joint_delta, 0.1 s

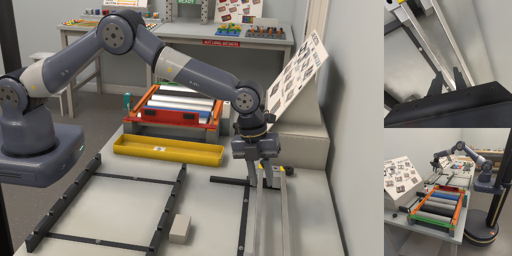R joints 7 64 43 -2 58 -84, 740 -83 123, 25 -5 -97, 95 -20 26, 28. Torso joints 570. Base. Camera 701 -983 666, -14 90 -42, 98 17 3

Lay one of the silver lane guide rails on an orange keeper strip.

R517595344533533380500
